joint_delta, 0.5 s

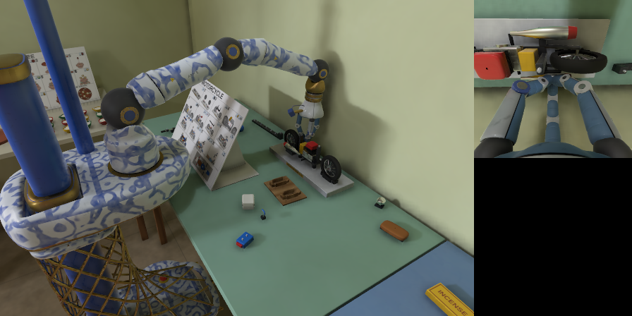R joints -5 69 -24 46 24 73 -73, 673 -43 86, -7 1 -100, 51 86 -3, 0, tips 0 -9 147, 6 3 146, -6 3 147. Torso joints 574. Base. Camera -49 -833 674, 40 74 -54, 87 -49 -3

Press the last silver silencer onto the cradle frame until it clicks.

R503519501487499496503544t500530478i465480468m536480465 T499 B500500500
